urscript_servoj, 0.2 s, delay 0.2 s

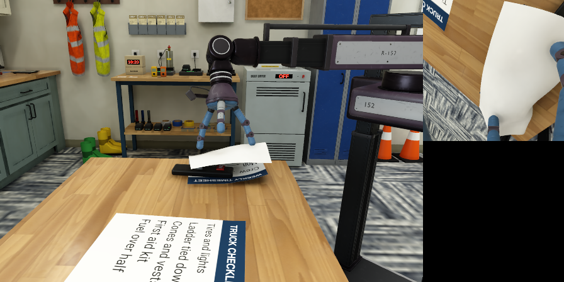R joints 36 74 72 29 -90 103, 593 -251 1009, 29 38 -88, -69 -56 -47, 142, tips 0 -101 136, 70 41 147, -71 41 147. Torso joints 746. Camera 1148 289 1260, -65 -69 -31, -73 68 1
servoj([0.6304, 0.074, 0.072, 0.4979, -1.5665, 1.7989])
rq_move(0)
set_thumb([0.000, -0.101, 0.136])
set_index([0.070, 0.041, 0.147])
set_middle([-0.071, 0.041, 0.147])
set_torso([0.746])

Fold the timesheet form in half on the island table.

servoj([0.6178, 0.082, 0.080, 0.4636, -1.6284, 1.7753])
set_index([0.071, 0.041, 0.147])
